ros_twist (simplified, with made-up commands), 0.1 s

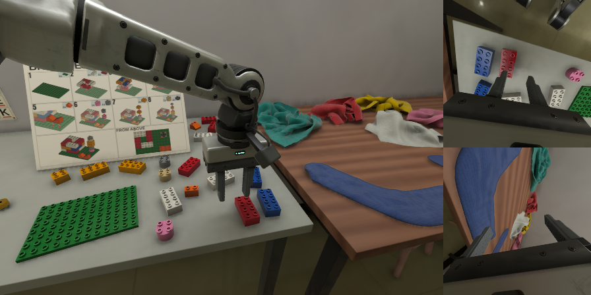R 416 -441 134, 91 0 -42, 38 44 81, 110. L 438 -24 55, 0 0 -100, -25 97 0, 41. Base. Head 0 30. Camera 130 0 336, 87 0 -50, 0 -100 0

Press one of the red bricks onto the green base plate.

right_twist: {linear: {x: 0.000, y: 0.000, z: 0.000}, angular: {x: 0.00, y: 0.00, z: 0.00}}
right_gripper: {position: 0.110}
left_twist: {linear: {x: -0.015, y: -0.082, z: -0.023}, angular: {x: 0.00, y: 0.00, z: 0.00}}
left_gripper: {position: 0.041}
cmd_vel: {linear: {x: 0.000, y: 0.000}, angular: {z: 0.00}}
head: {pan: 0.00, tilt: 0.00}
